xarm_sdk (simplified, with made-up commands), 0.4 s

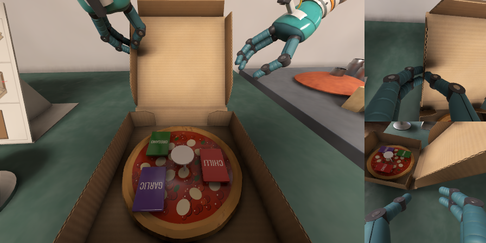R 536 -182 141, -6 65 -76, 97 22 11, 55, tips 0 -36 145, 12 35 146, -12 36 147. L 568 121 189, 64 -8 -76, -6 -100 6, 0, tips 0 5 144, 12 -11 146, -12 -11 146. Base. Head -1 38. Camera 194 -1 233, 79 -1 -62, -1 -100 0
right.set_servo_cartesian([536.0, -182.1, 140.7, 171.5, -40.1, 108.5])
right.set_gripper_position(368)
right.move_thumb(0.0, -36.2, 145.2)
right.move_index(11.5, 35.3, 146.2)
right.move_middle(-11.5, 35.7, 146.9)
left.set_servo_cartesian([568.3, 121.1, 188.6, 175.8, -40.0, -0.6])
left.set_gripper_position(0)
left.move_thumb(0.0, 5.2, 144.0)
left.move_index(11.5, -11.1, 146.1)
left.move_middle(-11.5, -10.9, 145.6)
base.move(0.0, 0.0, 0.0)
head.move(-0.8, 38.2)

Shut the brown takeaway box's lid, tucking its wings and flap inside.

right.set_servo_cartesian([613.5, -175.4, 161.7, 160.0, -35.1, 124.5])
right.set_gripper_position(370)
right.move_thumb(0.0, -36.0, 145.2)
right.move_index(11.5, 35.6, 146.3)
right.move_middle(-11.5, 35.1, 147.2)
left.set_servo_cartesian([568.1, 121.0, 187.9, 175.7, -40.0, -0.6])
left.move_thumb(0.0, -2.8, 140.0)
left.move_index(11.5, -5.2, 143.8)
left.move_middle(-11.5, -6.8, 143.6)
base.move(-0.1, 0.1, 0.0)
